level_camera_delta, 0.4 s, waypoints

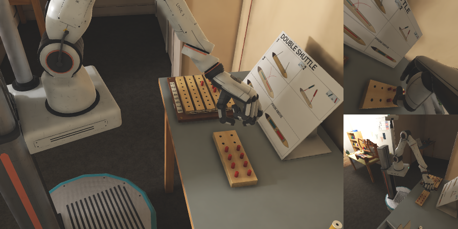R 234 723 779, 4 93 -36, 96 -13 -23, 9, tips 25 45 155, 25 89 156, 9 62 105, -14 57 94, -30 56 85. Camera 834, 1 66 76, 100 -2 0

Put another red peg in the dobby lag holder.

R493539469489507510499t500500500i500500500m500500500r500500499l500500499
